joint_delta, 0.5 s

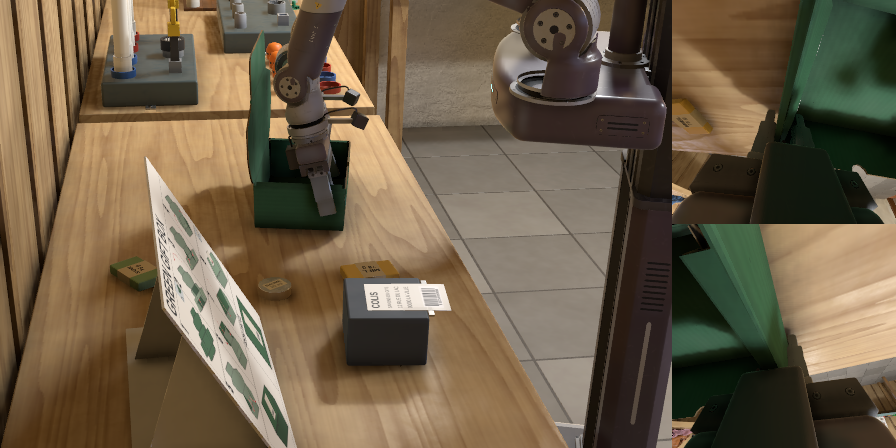R joints -10 75 0 79 1 46 3, 444 -120 821, -34 -4 -94, 11 -99 1, 13. L joints -11 62 7 93 4 33 14, 416 108 847, -25 1 -97, 10 -99 -4, 26. Torso joints 784. Base. Camera 159 1744 1568, 13 -90 -42, -99 -16 2

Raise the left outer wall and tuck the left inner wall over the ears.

R500517494480502530495495 L503586470397457635523494 T499 B500500500
